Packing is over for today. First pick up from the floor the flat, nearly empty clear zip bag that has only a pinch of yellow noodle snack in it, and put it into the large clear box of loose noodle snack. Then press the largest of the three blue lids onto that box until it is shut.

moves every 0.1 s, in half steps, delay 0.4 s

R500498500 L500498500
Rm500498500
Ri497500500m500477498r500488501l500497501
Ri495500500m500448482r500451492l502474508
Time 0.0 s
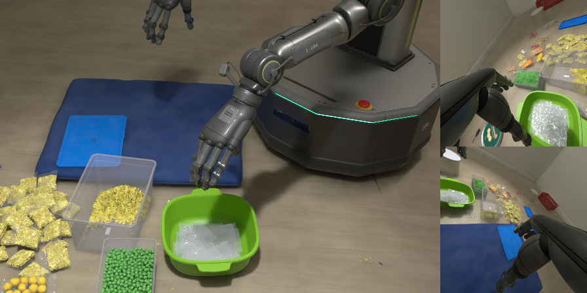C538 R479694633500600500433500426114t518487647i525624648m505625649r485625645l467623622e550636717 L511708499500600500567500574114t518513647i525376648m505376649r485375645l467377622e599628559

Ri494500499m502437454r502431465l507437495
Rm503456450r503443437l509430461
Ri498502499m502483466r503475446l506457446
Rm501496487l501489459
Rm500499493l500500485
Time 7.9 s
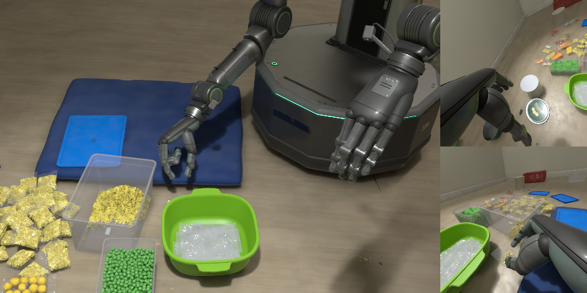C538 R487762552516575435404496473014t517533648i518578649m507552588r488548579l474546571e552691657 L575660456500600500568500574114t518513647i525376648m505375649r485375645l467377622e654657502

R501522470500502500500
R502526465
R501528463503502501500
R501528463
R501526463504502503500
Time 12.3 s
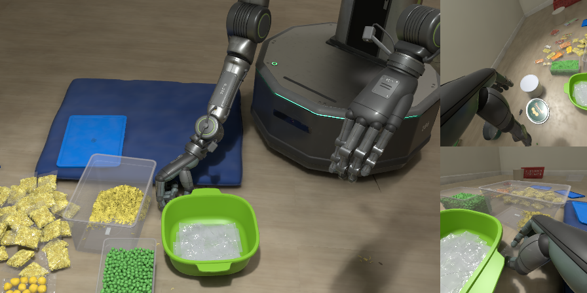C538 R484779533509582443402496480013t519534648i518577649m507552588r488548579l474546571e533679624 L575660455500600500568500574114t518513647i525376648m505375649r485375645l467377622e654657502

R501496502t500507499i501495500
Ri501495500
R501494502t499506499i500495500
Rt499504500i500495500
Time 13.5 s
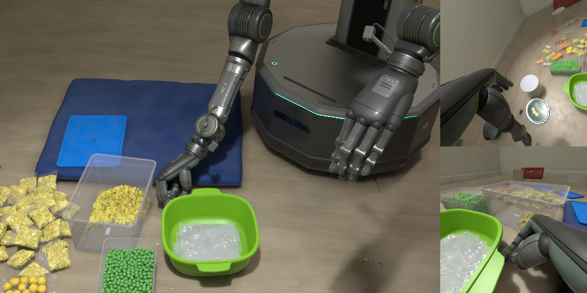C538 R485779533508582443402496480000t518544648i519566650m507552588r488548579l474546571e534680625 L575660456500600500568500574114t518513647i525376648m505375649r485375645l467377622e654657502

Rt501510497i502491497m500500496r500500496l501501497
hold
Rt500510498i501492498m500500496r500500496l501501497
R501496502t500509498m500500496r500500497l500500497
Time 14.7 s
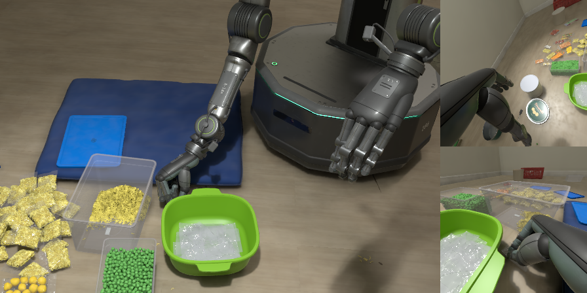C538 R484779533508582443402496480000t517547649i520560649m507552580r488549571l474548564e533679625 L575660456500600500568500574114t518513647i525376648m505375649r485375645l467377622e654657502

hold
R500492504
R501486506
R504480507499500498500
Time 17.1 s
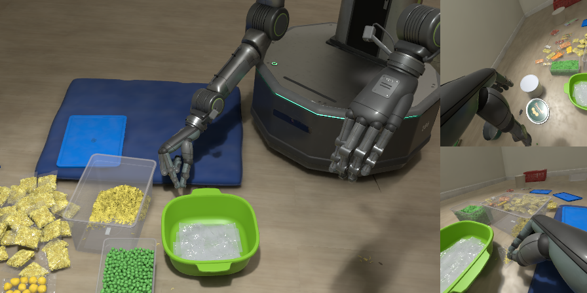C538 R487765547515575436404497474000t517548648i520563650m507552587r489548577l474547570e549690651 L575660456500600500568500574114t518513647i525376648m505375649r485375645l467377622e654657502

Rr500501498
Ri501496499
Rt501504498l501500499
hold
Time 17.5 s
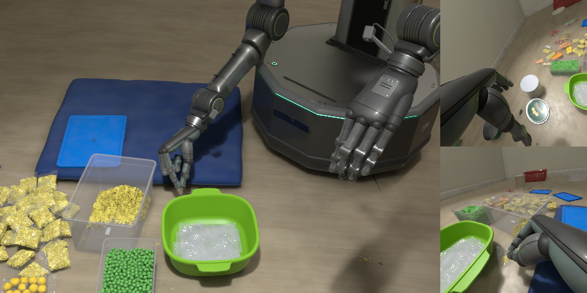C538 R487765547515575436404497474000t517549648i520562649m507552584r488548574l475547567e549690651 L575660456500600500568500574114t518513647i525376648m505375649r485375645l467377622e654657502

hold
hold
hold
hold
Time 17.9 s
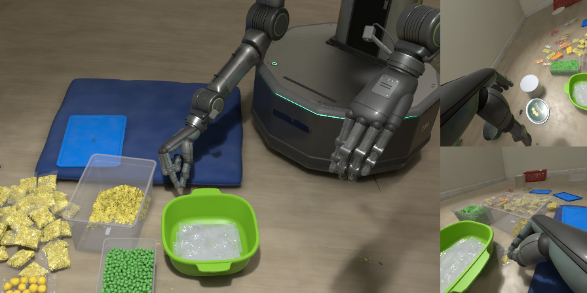C538 R487765547515575436404497474000t517549648i520563650m507552582r488549572l474548566e549690651 L575660456500600500568500574114t518513647i525376648m505375649r485375645l467377622e654657502

R500500496499500498500t501504499i500497499
R500502487499502498500t501499500i500502500m500500502r500500501l500500501
R498506479499504498500t501492500i499509501m500500505r500500502l501498503
R499510471498506496500t500488500i498513500m500500506r500500502l500499505
R499512467498508496500t500490500r500500502
R499514467500508496500m500500502r500500502l500500502
R499514467501510497500t500499500r500500502
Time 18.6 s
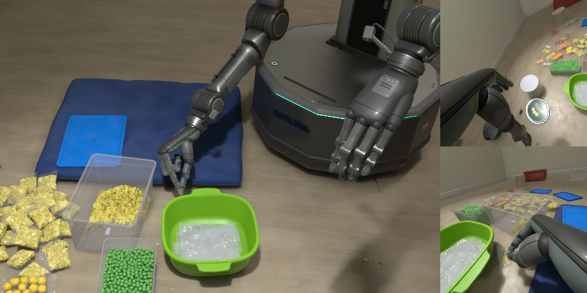C538 R487766546515575435403497474000t517548648i520563650m507552582r488549572l475548566e548690650 L575660456500600500568500574114t518513647i525376648m505375649r485375645l467377622e654657502

R497514468501510497500r500500502l501500501
R498514474501510497500r500500502
R496512479501510497500r500499502
R495510482500510500500
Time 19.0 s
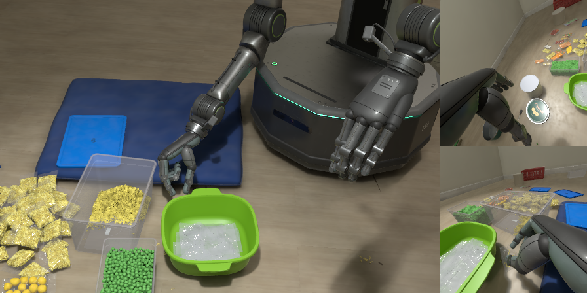C538 R487767542514574434403499477008t517537648i519574650m508552588r488549575l474547570e546689644 L575660456500600500568500574114t518513647i525376648m505375649r485375645l467377622e654657502

R495512482500510500500
R493516481504510498500t501501500
R492520480507512496500
R491520482512512496500
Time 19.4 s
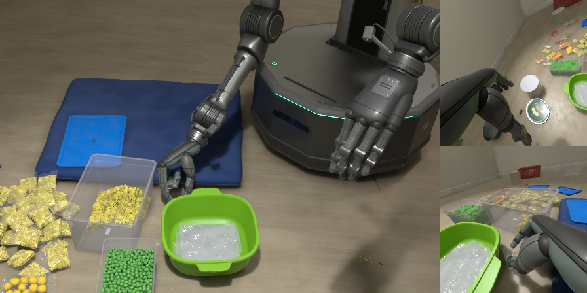C538 R486770536512574434401500483009t517537648i519575650m508552588r488548578l475547571e543686638 L575660456500600500568500574114t518513647i525376648m505375649r485375645l467377622e654657502

R493518486512512498500
R495514491513510500500
R497508495
R499504498507504501500
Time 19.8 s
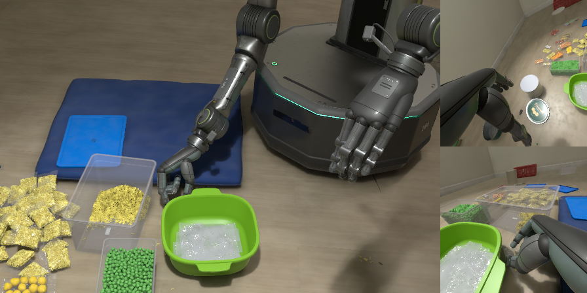C538 R485773533509575435401501488008t518537648i519575650m508552588r488548579l475547571e540684632 L575660456500600500568500574114t518513647i525376648m505375649r485375645l467377622e654657502

R500500500
Ri500499500
hold
hold
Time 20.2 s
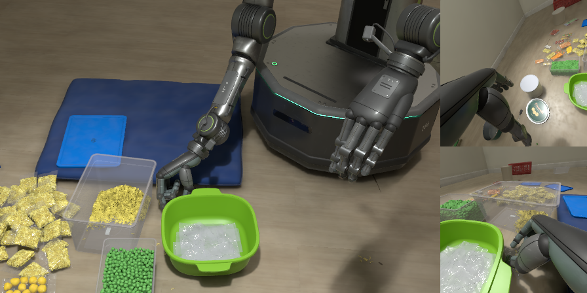C538 R484776532505579439400503494008t518537648i519575650m508552588r488548579l475547571e536680624 L575660456500600500568500574114t518513647i525376648m505375649r485375645l467377622e654657502

hold
hold
hold
hold
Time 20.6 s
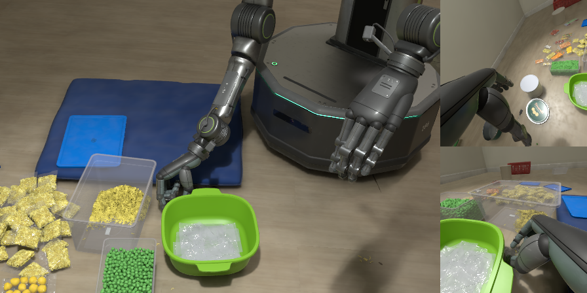C538 R484777532505580441400502495008t518537648i519574650m508552588r488548579l475547571e536679623 L575660456500600500568500574114t518513647i525376648m505375649r485375645l467377622e654657502

hold
hold
hold
R503498501
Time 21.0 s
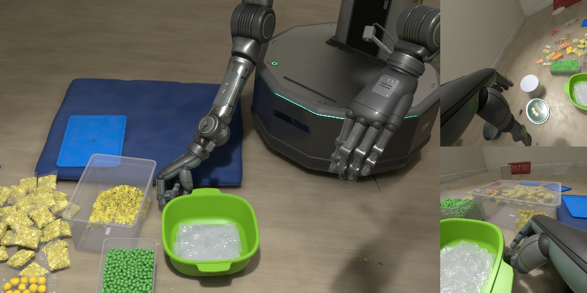C538 R484777532505580441400502495008t518537648i519574650m508552588r488548579l475547571e536679623 L575660456500600500568500574114t518513647i525376648m505375649r485375645l467377622e654657502

R503502501
R503504501
R500506500
R498506501
R498506501
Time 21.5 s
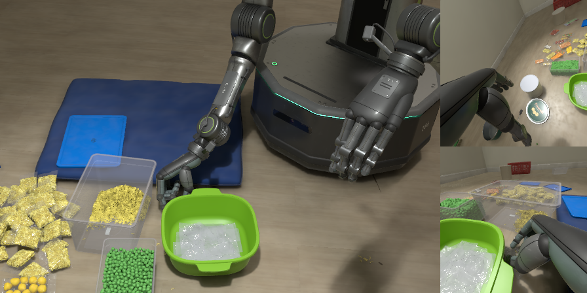C538 R484777531505580441400502495008t518537648i519574650m508552588r488548579l475547571e536679623 L575660456500600500568500574114t518513647i525376648m505375649r485375645l467377622e654657502

R500506500
R501506502
hold
hold
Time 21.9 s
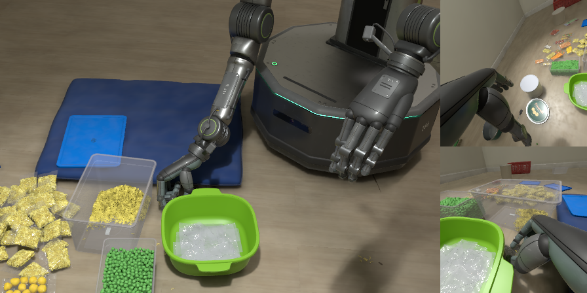C538 R484778531505580441400502495008t518537648i519574650m508552588r488548579l475547571e534677621 L575660456500600500568500574114t518513647i525376648m505375649r485375645l467377622e654657502

R501496502t499500501i499500500
hold
hold
hold
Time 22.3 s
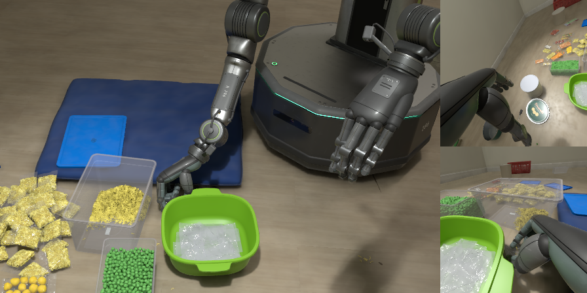C538 R484779531505580440400502495007t519538647i519573649m508552588r488548579l475547571e531674616 L575660456500600500568500574114t518513647i525376648m505375649r485375645l467377622e654657502

Rt498500500
hold
Ri499501500
hold
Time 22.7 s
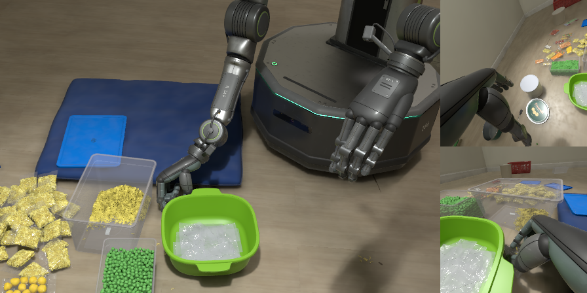C538 R484779531505580440400502495007t519538648i518573649m508552588r488548579l475547571e531674616 L575660456500600500568500574114t518513647i525376648m505375649r485375645l467377622e654657502

hold
hold
hold
hold
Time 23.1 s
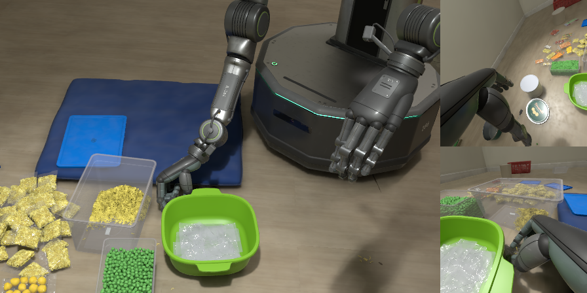C538 R484779531505580440400502495006t518538648i518573649m508552588r488548579l475547571e531674616 L575660456500600500568500574114t518513647i525376648m505375649r485375645l467377622e654657502

Rt498499499
Rt498502499i500499500
Rt499505500i500496500
R502494504t500503500i501495500
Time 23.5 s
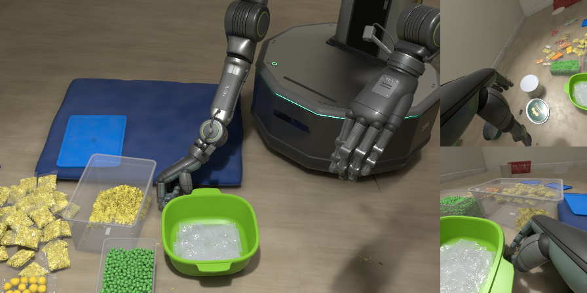C538 R484779531505580440400502495007t518538648i518573649m508552588r488548579l475547571e531674616 L575660456500600500568500574114t518513647i525376648m505375649r485375645l467377622e654657502

Rt500504500i500495500
Rt500504500i501495500
R501496502i501495500
R501498502t500504500i501494500
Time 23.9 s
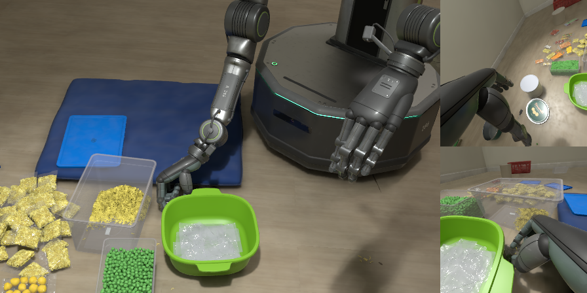C538 R484779531505580440400502495004t518540648i518572649m508552588r488548579l475547571e531674616 L575660456500600500568500574114t518513647i525376648m505375649r485375645l467377622e654657502

Rt500504500i500494500
Rt500505500i501493499
Rt500506500i501493498
Rt500505498l500500499
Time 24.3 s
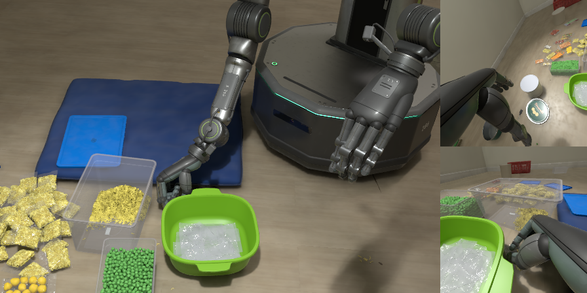C538 R484779531505580441400502495000t518545648i519566650m508552588r488548579l475547571e532676618 L575660456500600500568500574114t518513647i525376648m505375649r485375645l467377622e654657502

R501496502t500508497i501490497m500500497r500500497l500500497
Rt501509497m500500496r500500496
Rm500500496l501500497
Rm500500496r500500497l501501497
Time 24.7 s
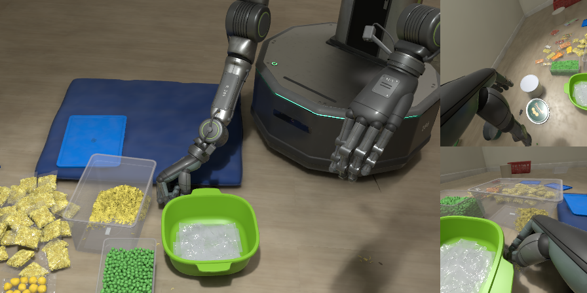C538 R484779531505580440400502495000t518545649i520563650m507552588r488548579l475547571e531675618 L575660456500600500568500574114t518513647i525376648m505375649r485375645l467377622e654657502

Rt502510497m500500496r500500497l501501497
Rr500501497
Rm500501497l500501498
Rr499501498
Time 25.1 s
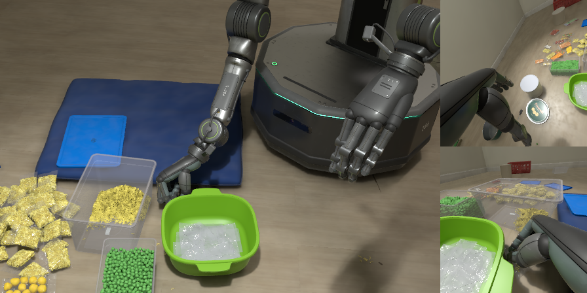C538 R484779531505580441400502495000t517544649i520562650m508552585r488548575l475547568e532675618 L575660456500600500568500574114t518513647i525376648m505375649r485375645l467377622e654657502

Rr499501498
hold
Rr500501499
hold
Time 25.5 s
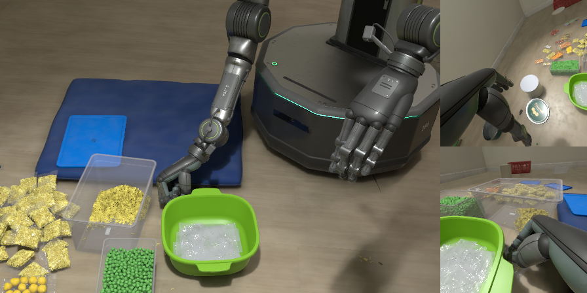C538 R484779531505580441400502495000t517544649i520561650m508552580r489548572l475548565e532676618 L575660456500600500568500574114t518513647i525376648m505375649r485375645l467377622e654657502

hold
hold
hold
hold
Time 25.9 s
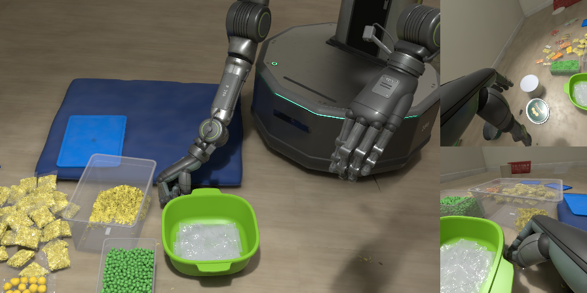C538 R484779531505580441400502495000t518547648i520559649m508553579r488549570l475549564e532676618 L575660456500600500568500574114t518513647i525376648m505375649r485375645l467377622e654657502

hold
hold
hold
hold
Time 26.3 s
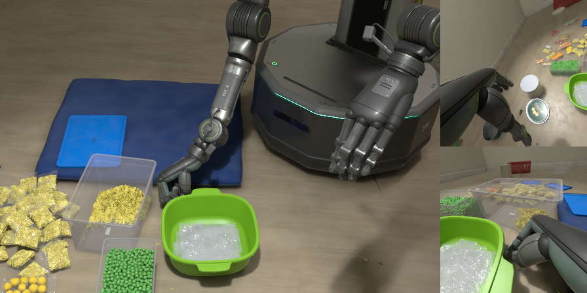C538 R484779531505580441400502495000t518547648i520559649m508553579r488549570l475549564e532676618 L575660456500600500568500574114t518513647i525376648m505375649r485375645l467377622e654657502

hold
hold
hold
hold
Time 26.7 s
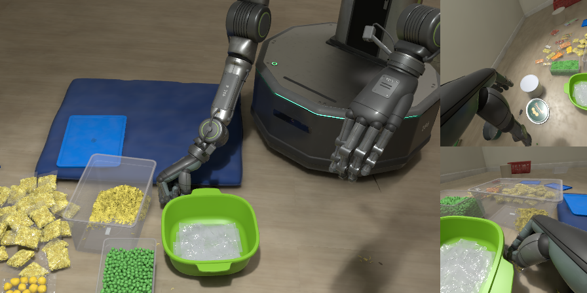C538 R484779531505580441400502495000t518547648i520559649m508553579r488549570l475549564e532676618 L575660456500600500568500574114t518513647i525376648m505375649r485375645l467377622e654657502

R499490503
R500480504497500499500
R505470509491494500500
R506460512483490502500
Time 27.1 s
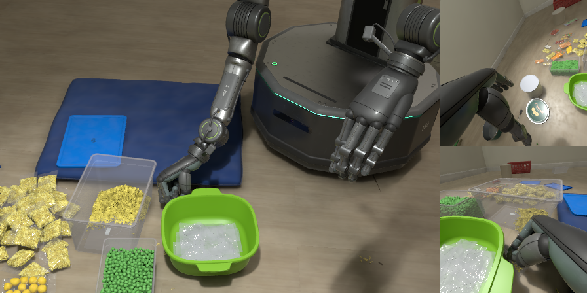C538 R484779531505580441400502495000t518547648i520559649m508553579r488549570l475549564e532676618 L575660456500600500568500574114t518513647i525376648m505375649r485375645l467377622e654657502

R507460519483486502500i501494498
R507464521486486503500
R507468521492486502500
R507472521495488503500
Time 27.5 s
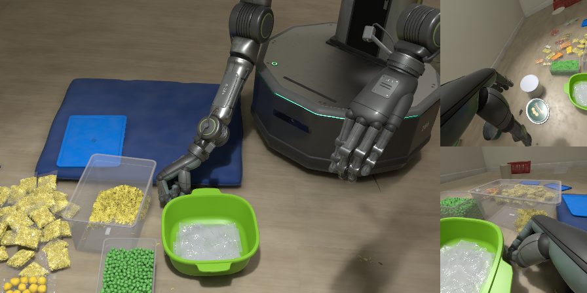C538 R484777532505580440400503495000t517546648i520559649m508553579r488549570l475549564e535679623 L575660456500600500568500574114t518513647i525376648m505375649r485375645l467377622e654657502

R506474524496488502500t501506498i500497499
R507478526496490502500m500499502r500500502l500499501
R505478527497490504500t501507498
R505480531499488503500t501506499
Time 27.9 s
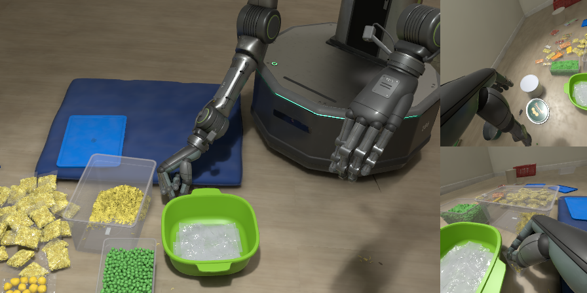C538 R485772534509575435401501487000t517546648i520559649m508553579r488549570l475549564e541685634 L575660456500600500568500574114t518513647i525376648m505375649r485375645l467377622e654657502

R501478538500488504500m500500501l501500501
R501480538499488503500t501505498i500498499m500500501r500500501
R502482535499490503500t501504499i500499500m500500502r500499502l501500502
R501484529497492504500t501503499m500500503r500499503l500499502
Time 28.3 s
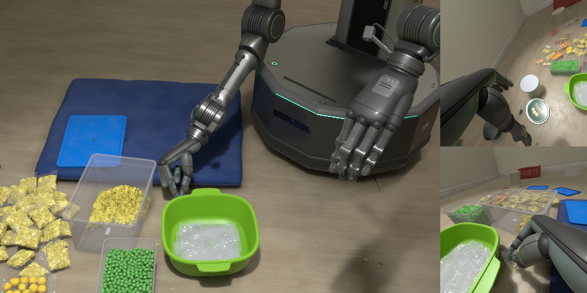C538 R487769538512575434402500482000t517547648i520560649m508552580r488549571l474548565e545687641 L575660456500600500568500574114t518513647i525376648m505375649r485375645l467377622e654657502

R500488522499494503500i500501500m500500504r500499503l500499503
R500492513t501505499i501500500
Rt501504499
Rt501503499i500502500m500500501r500500501
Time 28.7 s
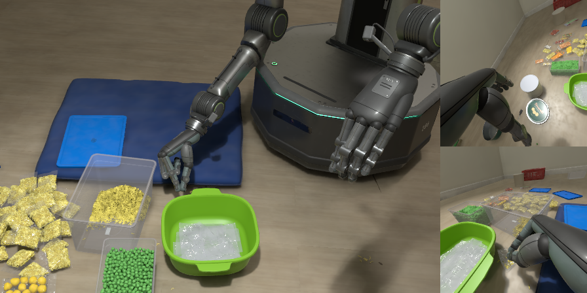C538 R487765544515575435403498476000t517546648i520559649m508552582r488549573l475548566e548690648 L575660456500600500568500574114t518513647i525376648m505375649r485375645l467377622e654657502

Rm500500501r500500501l501500501
Rm500500501r500500501
Rl500500501
hold
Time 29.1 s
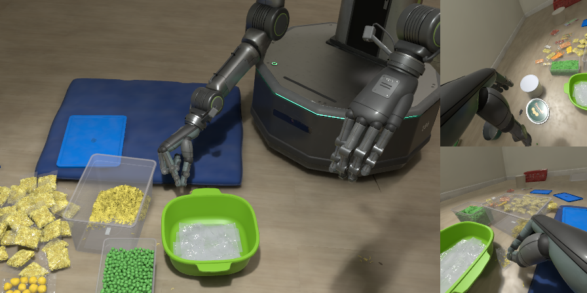C538 R487764547516575436404497473000t517546649i521560649m508552586r488548576l474547569e549690651 L575660456500600500568500574114t518513647i525376648m505375649r485375645l467377622e654657502

hold
hold
hold
hold
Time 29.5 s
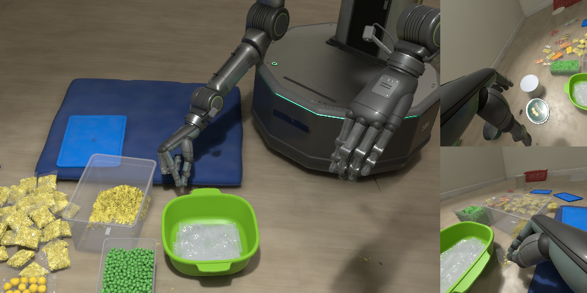C538 R487764547516575436404497473000t517545649i521559649m507552587r488548577l475546570e549690651 L575660456500600500568500574114t518513647i525376648m505375649r485375645l467377622e654657502

hold
hold
hold
hold
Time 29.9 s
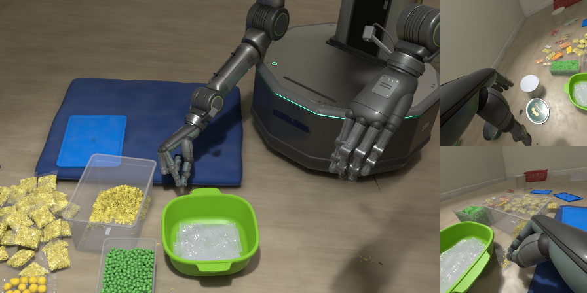C538 R487764547516575436404497473000t517545649i521559649m507552587r488548577l474546570e549690651 L575660456500600500568500574114t518513647i525376648m505375649r485375645l467377622e654657502

hold
hold
hold
hold
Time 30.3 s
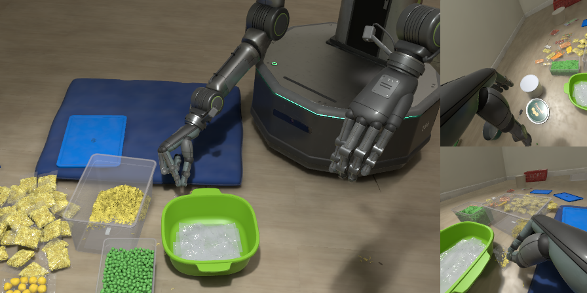C538 R487764547516575436404497473000t517545649i521559649m507552587r488548577l474546570e549690651 L575660456500600500568500574114t518513647i525376648m505375649r485375645l467377622e654657502

Rt500503499
hold
hold
hold
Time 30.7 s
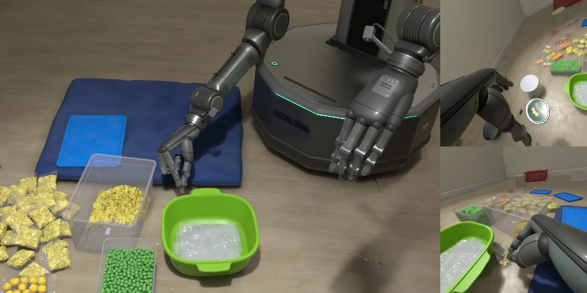C538 R487764547516575436404497473000t517545649i521559649m507552587r488548577l474546570e549690651 L575660456500600500568500574114t518513647i525376648m505375649r485375645l467377622e654657502

hold
Rl501500499
hold
hold
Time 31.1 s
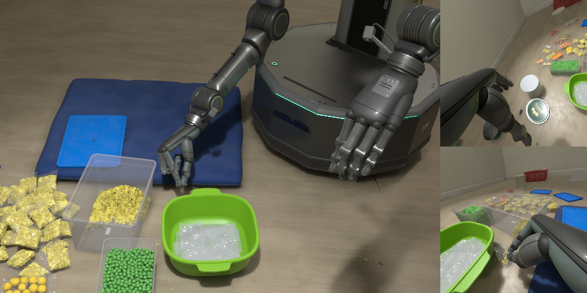C538 R487764547516575436404497473000t517545648i521559649m507552587r488548577l474546570e549690651 L575660456500600500568500574114t518513647i525376648m505375649r485375645l467377622e654657502

hold
hold
hold
hold
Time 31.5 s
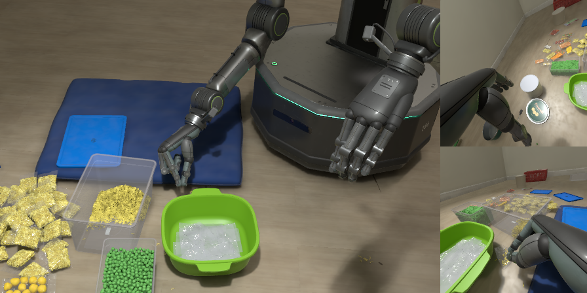C538 R487764547516575436404497473000t517545648i521559649m507552587r488548577l475546569e549690651 L575660456500600500568500574114t518513647i525376648m505375649r485375645l467377622e654657502

hold
hold
hold
hold
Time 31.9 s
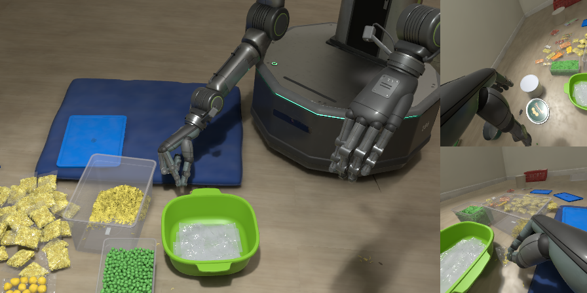C538 R487764547516575436404497473000t517545648i521559649m507552587r488548577l475546569e549690651 L575660456500600500568500574114t518513647i525376648m505375649r485375645l467377622e654657502

hold
hold
hold
hold
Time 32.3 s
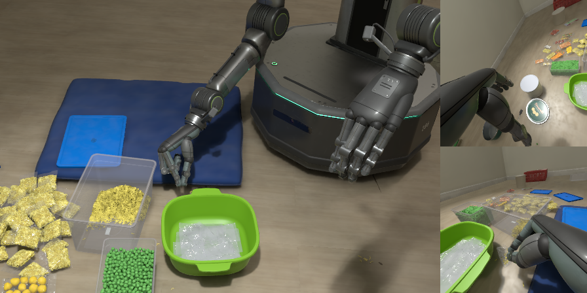C538 R487764547516575436404497473000t517545648i521559649m507552587r488548577l475546569e549690651 L575660456500600500568500574114t518513647i525376648m505375649r485375645l467377622e654657502

hold
hold
Ri500503500
Rt500503498
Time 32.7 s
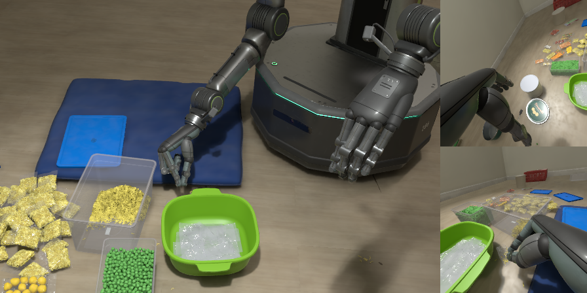C538 R487764547516575436404497473000t517545648i521559649m507552587r488548577l475546569e549690651 L575660456500600500568500574114t518513647i525376648m505375649r485375645l467377622e654657502

hold
Ri500502500m500500499
Rt501505499i500501500m500500498r500500498l500501498
Rm500500497r500500497
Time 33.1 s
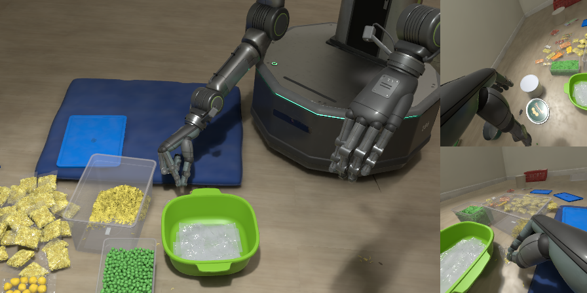C538 R487764547516575436404497473000t517545648i521559649m507552587r488548577l475546569e549690651 L575660456500600500568500574114t518513647i525376648m505375649r485375645l467377622e654657502

Rm500500497l500501498
Ri500502500m500500497r500501498l500500498
hold
Rt500504498i500503500
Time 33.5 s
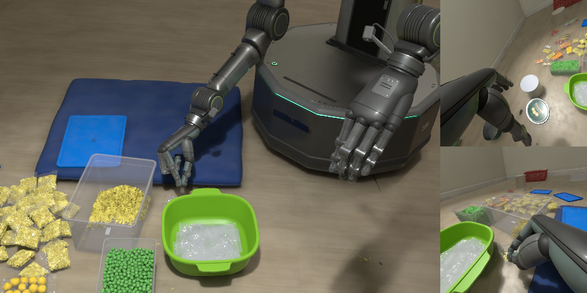C538 R487764547516575436404497473000t517545648i521558649m508552586r489548576l475547569e549690651 L575660456500600500568500574114t518513647i525376648m505375649r485375645l467377622e654657502

hold
hold
hold
Rr499500499
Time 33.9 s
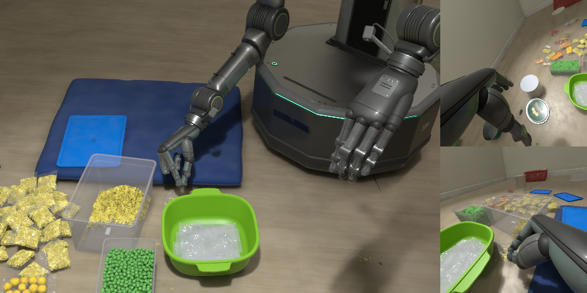C538 R487764547516575436404497473000t517545648i521558649m508552582r489549573l475547566e549690651 L575660456500600500568500574114t518513647i525376648m505375649r485375645l467377622e654657502

hold
hold
Rm500500499
Ri500503500
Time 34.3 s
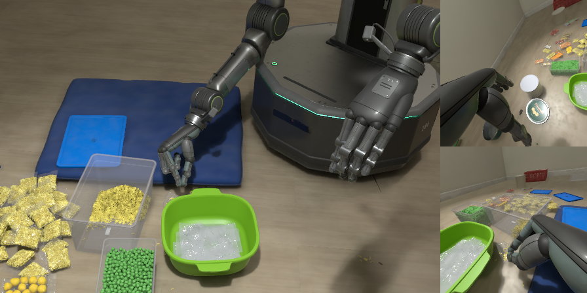C538 R487764547516575436404497473000t517545647i521558649m508552582r489549573l474547566e549690651 L575660456500600500568500574114t518513647i525376648m505375649r485375645l467377622e654657502

Ri500503500
Ri500503500
Ri500503500
Ri500503500
